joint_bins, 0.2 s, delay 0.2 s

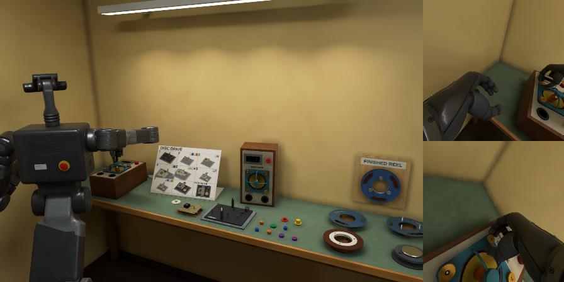R joints 79 36 -92 95 47 -64 65, 556 -127 158, 0 -1 -100, 100 9 0, 26, tips 14 26 124, 24 68 126, 7 68 125, -10 41 61, -22 39 55. L joints 5 24 -10 138 25 -79 67, 403 131 221, 25 -66 -71, -94 -35 0, 29, tips 15 -25 124, 24 -68 125, 6 -69 126, -10 -40 66, -21 -39 60. Torso joints 369. Base. Camera -1505 -610 836, 96 -7 -26, -8 -100 -2

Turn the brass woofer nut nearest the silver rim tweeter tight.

128 129 130 111 186 145 29 73 128 128 128 128 128 128 128 128 128 128 128 128 128 128 128 128 128 128 128 128 128 128 78 128 128 128 128 128 128 128 128 128 128 128 128 128 128 128 128 128 128 128
